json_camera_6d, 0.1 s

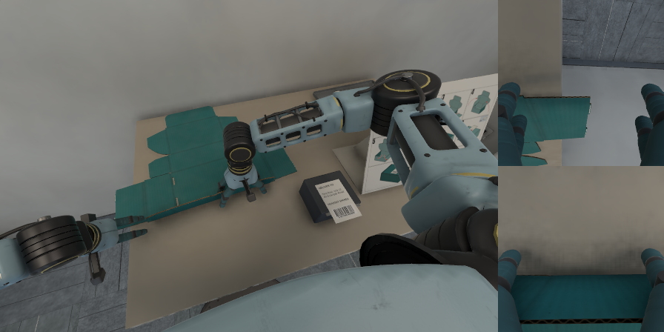R -22 79 601, 0 58 81, -94 28 -20, 112, tips 18 -66 132, 19 66 131, -19 66 131, -19 -66 131. L -351 177 515, -22 26 94, -92 26 -28, 112, tips 18 66 131, 19 -67 131, -19 -66 131, -19 66 131. Base. Head -20 54. Camera 564, 0 -58 -82
{"right": {"position": [-0.022, 0.079, 0.601], "rotation": [0.345, 0.762, -0.547, -0.938, 0.279, -0.204], "gripper": 0.112, "thumb": [0.018, -0.066, 0.132], "index": [0.019, 0.066, 0.131], "middle": [-0.019, 0.066, 0.131], "ring": [-0.019, -0.066, 0.131]}, "left": {"position": [-0.351, 0.177, 0.515], "rotation": [0.318, 0.931, -0.179, -0.923, 0.261, -0.284], "gripper": 0.112, "thumb": [0.018, 0.066, 0.131], "index": [0.019, -0.067, 0.131], "middle": [-0.019, -0.066, 0.131], "ring": [-0.019, 0.066, 0.131]}, "base": [0.000, 0.000, 0.000], "head": [-0.349, 0.951]}

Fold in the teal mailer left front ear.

{"right": {"position": [-0.022, 0.090, 0.617], "rotation": [0.344, 0.767, -0.542, -0.939, 0.280, -0.200], "gripper": 0.112, "thumb": [0.018, -0.066, 0.131], "index": [0.019, 0.065, 0.132], "middle": [-0.019, 0.066, 0.132], "ring": [-0.019, -0.066, 0.132]}, "left": {"position": [-0.351, 0.177, 0.515], "rotation": [0.318, 0.931, -0.179, -0.923, 0.261, -0.284], "gripper": 0.112, "thumb": [0.019, 0.066, 0.131], "index": [0.019, -0.066, 0.131], "middle": [-0.019, -0.066, 0.131], "ring": [-0.019, 0.066, 0.131]}, "base": [0.000, 0.000, 0.000], "head": [-0.349, 0.950]}
